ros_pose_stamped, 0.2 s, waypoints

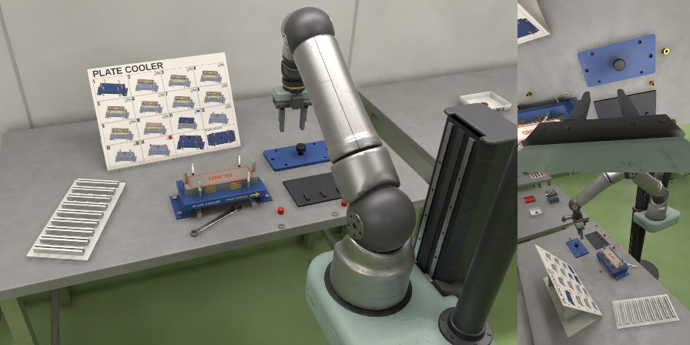R -50 -613 137, 0 0 -100, -99 12 0, 50. Camera 461 558 856, -27 -77 -57, -95 32 2
pose: {position: {x: -0.0499, y: -0.6132, z: 0.1366}, orientation: {x: -0.663, y: 0.749, z: 0.003, w: 0.001}}
gripper: {position: 0.0500}

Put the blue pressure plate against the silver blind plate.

pose: {position: {x: -0.0853, y: -0.6357, z: 0.1034}, orientation: {x: -0.698, y: 0.716, z: 0.001, w: 0.000}}
